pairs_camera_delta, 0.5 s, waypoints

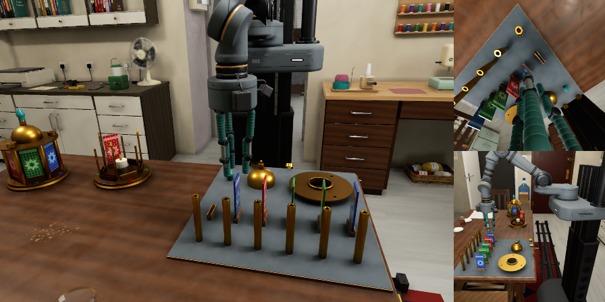R 18 35 677, 4 93 37, -97 -6 24, 34. Base. Camera 430, -4 -93 -37

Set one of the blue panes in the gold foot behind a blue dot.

position x=+1 y=+33 z=+15 grip=-34 | base forward=+0 left=+0 turn_left=+0.0
